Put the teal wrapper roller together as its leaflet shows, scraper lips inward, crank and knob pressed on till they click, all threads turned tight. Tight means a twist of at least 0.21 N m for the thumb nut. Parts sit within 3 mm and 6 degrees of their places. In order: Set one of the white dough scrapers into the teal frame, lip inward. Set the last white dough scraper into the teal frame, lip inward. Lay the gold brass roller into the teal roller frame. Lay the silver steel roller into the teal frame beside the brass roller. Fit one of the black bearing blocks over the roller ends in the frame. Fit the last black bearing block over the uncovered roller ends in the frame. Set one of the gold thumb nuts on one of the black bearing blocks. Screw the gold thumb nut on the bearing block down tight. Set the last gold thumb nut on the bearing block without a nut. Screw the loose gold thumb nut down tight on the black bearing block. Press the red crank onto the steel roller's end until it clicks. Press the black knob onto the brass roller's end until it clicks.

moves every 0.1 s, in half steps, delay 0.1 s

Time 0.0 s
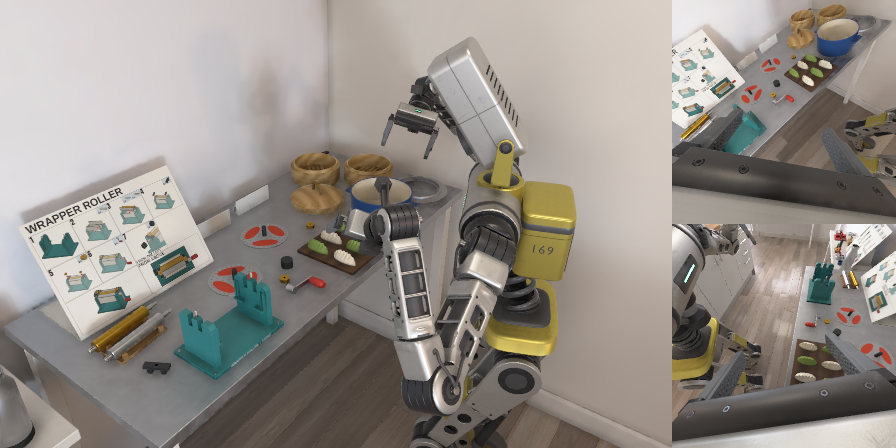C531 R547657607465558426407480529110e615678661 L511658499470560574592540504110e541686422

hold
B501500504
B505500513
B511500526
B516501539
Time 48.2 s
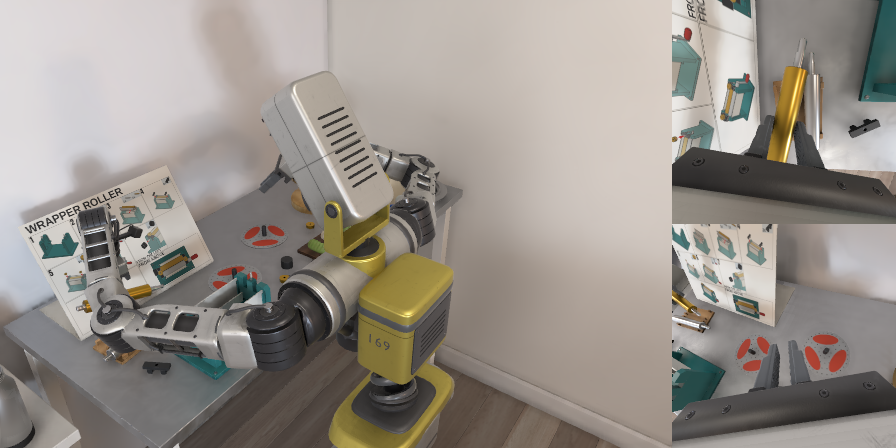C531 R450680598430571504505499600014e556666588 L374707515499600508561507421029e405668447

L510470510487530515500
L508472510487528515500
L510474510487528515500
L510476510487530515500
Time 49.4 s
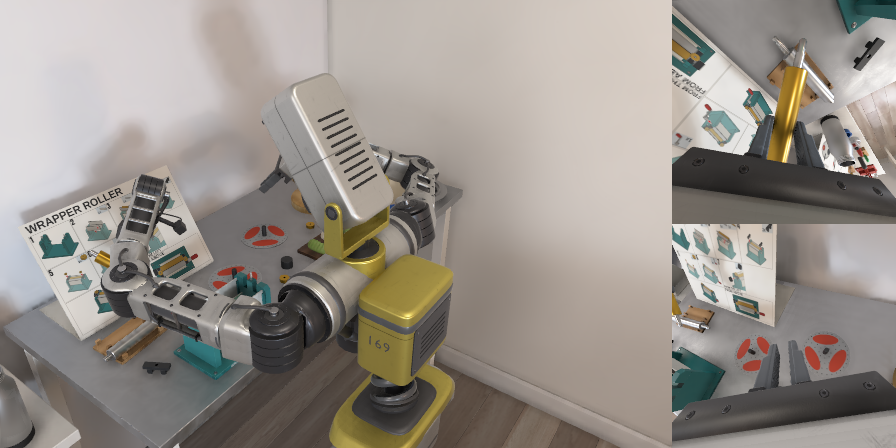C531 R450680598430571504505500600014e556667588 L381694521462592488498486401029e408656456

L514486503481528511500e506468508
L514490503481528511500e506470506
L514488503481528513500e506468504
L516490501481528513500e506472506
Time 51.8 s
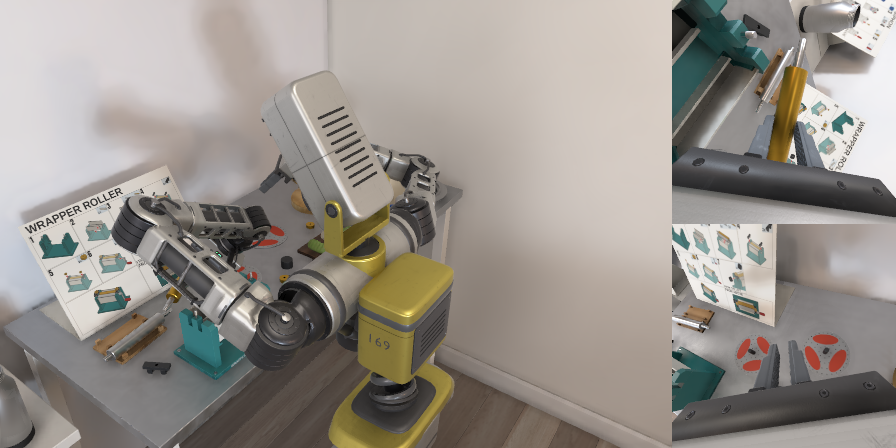C531 R450680598430571504505499600014e556666588 L418693513425566505435425511029e419625460

L555512487482530493500
L555514489484530493500
L551516490486528493500
L540520492488526493500
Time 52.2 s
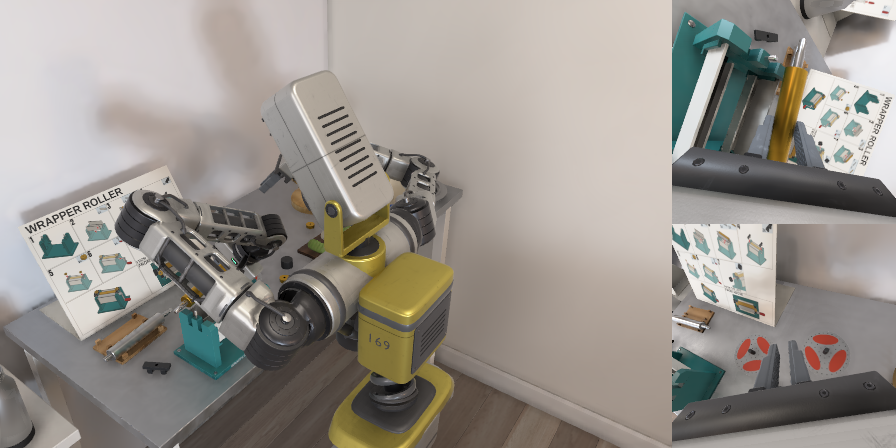C531 R450680598430571504505499600014e556666588 L430696510430570513437431535029e420624461

L526520495492520494500
L514516499494512496500
L504506500496506498500
L502500500
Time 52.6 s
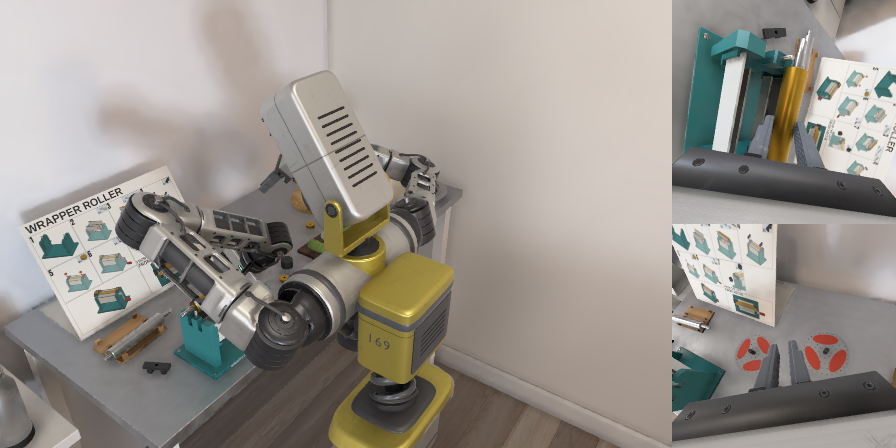C531 R450680598430571504505499600014e556666588 L433700509434574517439435545029e419625461

hold
hold
L500498500
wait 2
L500500500
L502504500502500502500
L502506500
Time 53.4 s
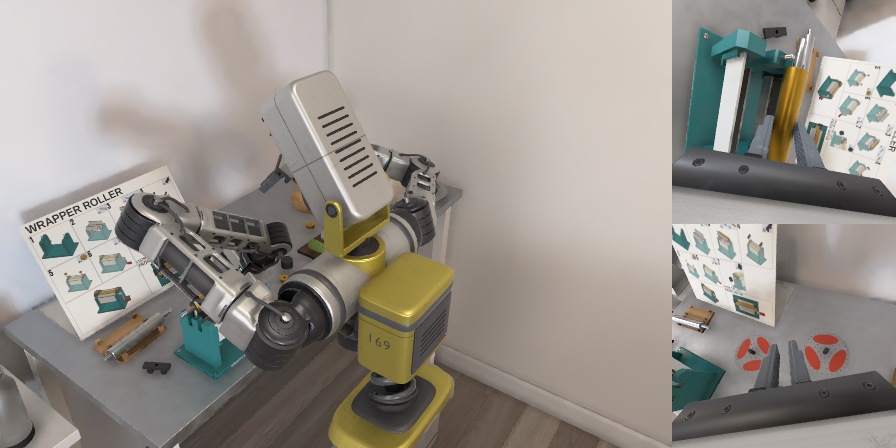C531 R450680598430571504505499600014e556666588 L433700509434573517439435545029e419626461

L502508500
L502508500
L500508500
L500508500
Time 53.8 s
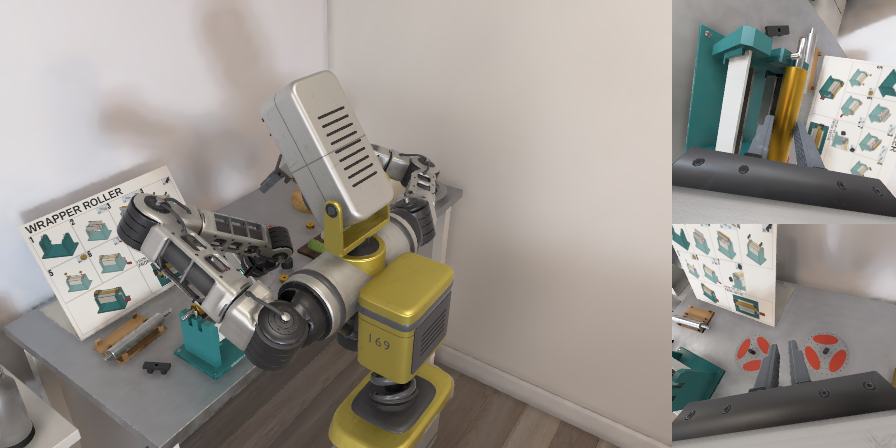C531 R450680598430571504505499600014e556666588 L433703509434573517439434545029e419627462

L500508500
L500508500
L500508500
L502508500
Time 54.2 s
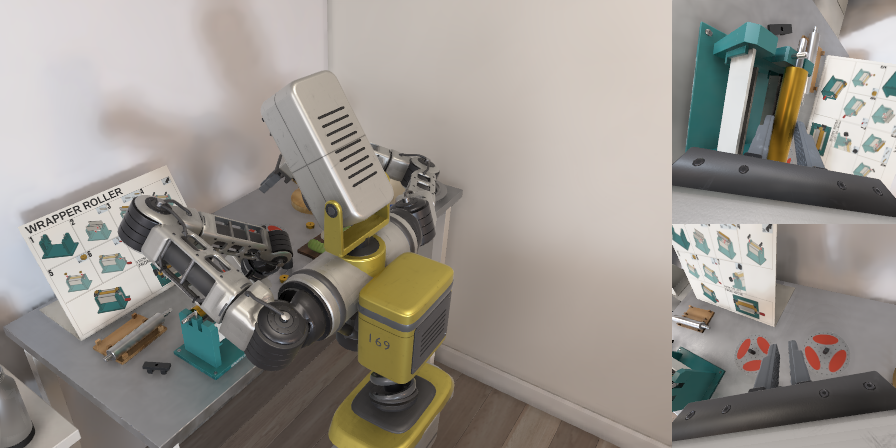C531 R450680598430571504505499600014e556666588 L433705509434573517439434545029e419628463

L502508500
L500506500
L500506500
L502508500
